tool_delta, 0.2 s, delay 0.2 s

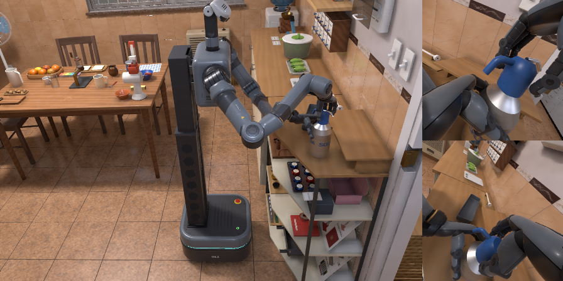R 468 818 1372, 0 100 0, 63 0 78, 57, tips 19 9 123, 27 82 125, 6 83 125, -16 80 121. L 468 916 1377, 45 49 -74, -86 0 -51, 93, tips 16 9 123, 29 -103 124, 6 -97 125, -17 -97 121. Base. Camera 1036, -4 56 83, 100 6 0

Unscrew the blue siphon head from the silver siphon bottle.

R498499488497500500510t497493500i501509500m500507500r499511500 L500501501499500500485t505462503i498522504m499509500r500504500 B500500500
